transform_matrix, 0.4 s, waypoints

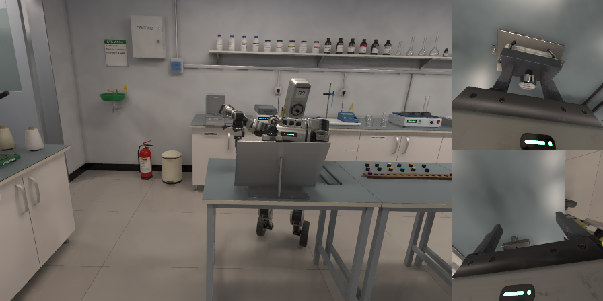R 421 -282 107, 0 0 -100, -93 -36 0, 110. L 423 -62 96, 3 0 -100, -35 94 -1, 55. Base. Camera 2043 231 605, -90 -32 -29, -35 94 3
right matrix: 0.357 -0.934 0.001 0.421 -0.934 -0.357 -0.003 -0.282 0.003 0.000 -1.000 0.107; gripper: 0.110
left matrix: -0.937 -0.347 0.030 0.423 -0.347 0.938 0.000 -0.062 -0.028 -0.010 -1.000 0.096; gripper: 0.055
base: 0.000 0.000 0.000

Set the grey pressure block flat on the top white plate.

right matrix: 0.357 -0.934 0.001 0.421 -0.934 -0.357 -0.003 -0.282 0.004 0.000 -1.000 0.107
left matrix: -0.938 -0.345 0.004 0.416 -0.345 0.938 0.001 -0.064 -0.004 -0.001 -1.000 0.104
